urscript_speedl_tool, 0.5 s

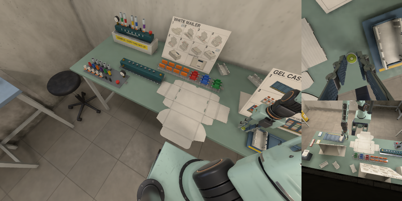R 527 644 211, 0 100 -1, 82 -1 -58, 27. Base. Camera 702, 0 86 51, 100 0 0

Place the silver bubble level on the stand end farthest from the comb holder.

speedl(in_tool([-0.008, 0.200, -0.051, 0.02, 0.01, 0.07]), a=5)
rq_move(220)
set_base([0.000, 0.000, 0.000])
